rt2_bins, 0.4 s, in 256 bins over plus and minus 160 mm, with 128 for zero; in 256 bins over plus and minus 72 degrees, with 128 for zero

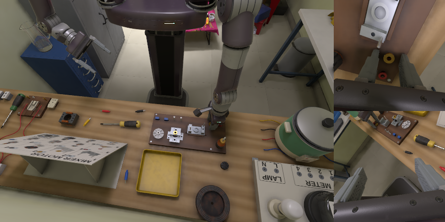R 303 -207 246, 25 79 -57, 76 -52 -39, 94. L 432 297 35, 1 -1 -100, -99 -17 -1, 40. Base. Camera 789 165 738, -49 -10 -87, -14 99 -4

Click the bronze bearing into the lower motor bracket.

0 128 128 128 128 128 128 0 128 129 127 129 129 128 146 128 128 128
